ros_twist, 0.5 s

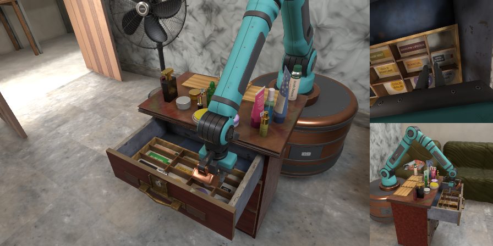R 821 175 517, -9 -2 -100, -29 96 0, 14. Camera 1217 555 1152, -47 -65 -59, -77 63 -8

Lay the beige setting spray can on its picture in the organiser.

twist: {linear: {x: -0.069, y: -0.001, z: 0.197}, angular: {x: -0.05, y: 0.23, z: -0.12}}
gripper: {position: 0.014}
